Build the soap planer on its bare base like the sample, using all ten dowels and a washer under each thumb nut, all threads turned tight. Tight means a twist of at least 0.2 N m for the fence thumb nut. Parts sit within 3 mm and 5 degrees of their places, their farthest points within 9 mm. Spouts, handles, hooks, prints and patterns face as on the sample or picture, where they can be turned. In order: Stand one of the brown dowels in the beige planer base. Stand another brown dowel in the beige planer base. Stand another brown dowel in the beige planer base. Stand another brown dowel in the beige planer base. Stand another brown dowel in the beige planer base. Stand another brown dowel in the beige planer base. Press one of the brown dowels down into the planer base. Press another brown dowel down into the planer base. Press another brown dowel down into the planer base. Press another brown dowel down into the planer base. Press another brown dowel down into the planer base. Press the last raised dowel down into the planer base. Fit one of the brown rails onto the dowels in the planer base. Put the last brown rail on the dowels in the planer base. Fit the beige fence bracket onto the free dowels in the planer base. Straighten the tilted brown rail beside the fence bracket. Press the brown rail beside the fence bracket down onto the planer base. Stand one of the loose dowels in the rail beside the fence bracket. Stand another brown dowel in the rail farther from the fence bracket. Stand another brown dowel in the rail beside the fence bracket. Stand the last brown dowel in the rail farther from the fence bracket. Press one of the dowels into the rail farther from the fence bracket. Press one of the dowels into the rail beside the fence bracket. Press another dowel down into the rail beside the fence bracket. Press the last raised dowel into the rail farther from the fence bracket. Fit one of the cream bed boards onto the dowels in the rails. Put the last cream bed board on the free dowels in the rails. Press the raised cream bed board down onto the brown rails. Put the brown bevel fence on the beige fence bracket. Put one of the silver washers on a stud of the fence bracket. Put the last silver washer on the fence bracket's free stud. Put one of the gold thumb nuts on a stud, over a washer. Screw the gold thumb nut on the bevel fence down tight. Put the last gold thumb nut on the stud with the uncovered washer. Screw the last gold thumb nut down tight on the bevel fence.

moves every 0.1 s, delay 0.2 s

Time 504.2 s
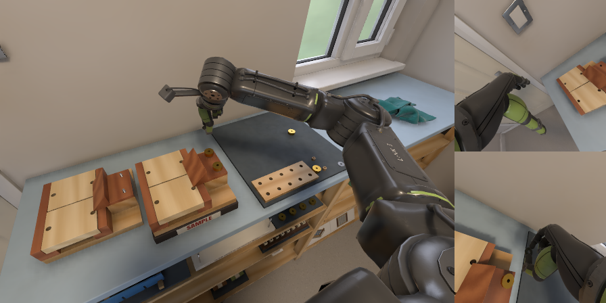C543 R481591370500600500473500596006t518531607i518561608m506544567r490541560l478540554e560560337 L376549294501600500545500411096t515512623i521394624m504394625r487393622l472396602e372539208

R454502477500495500500e458499501
R455506477500495500500e459498499
R455509477500495501500
R456513478500496501500
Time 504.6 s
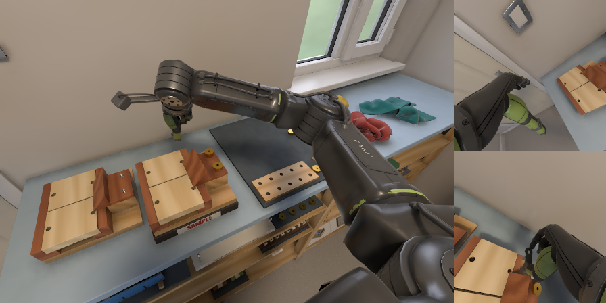C543 R460591360501600500466500594006t518531607i518561608m506544567r490541560l478540554e542560337 L376549294501600500545500411096t515512623i521394624m504394625r487393622l472396602e372539208

R456513478500496500500
R458514479500496500500
R461513480501496501500
R469513484501497501500e471503489
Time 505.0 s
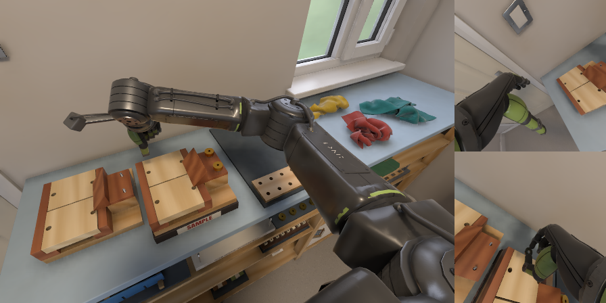C543 R440596351501600500460501592006t518531607i518561608m506544567r490541560l478540554e524562334 L376548294501600500545500411096t515512623i521394624m504394625r487393622l472396602e372539208

R479513489500497501500
R489512494
R496509497
R500505499
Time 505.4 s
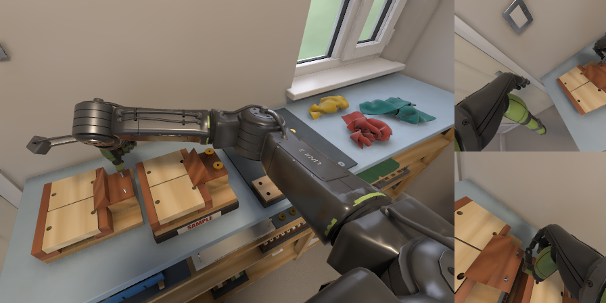C543 R428603345501600500456500590006t518531607i518561608m506544567r490541560l478540554e516564330 L376549294501600501546500411096t515512623i521394624m504394625r487393622l472396602e373539208

R501502499500500500500
hold
hold
hold
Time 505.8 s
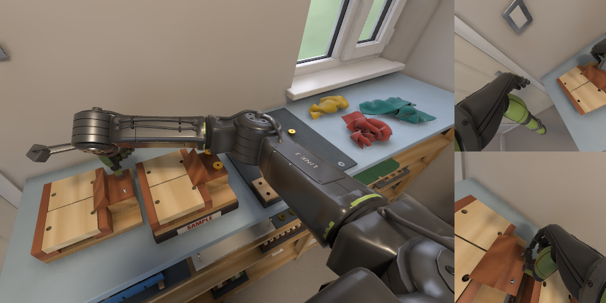C543 R427605344501600500456500590006t518531607i518561608m506544567r490541560l478540554e515565330 L376549294501600500545500411096t515512623i521394624m504394625r487393622l472396602e373539208

hold
R503498500
R504499500
R503499500
hold
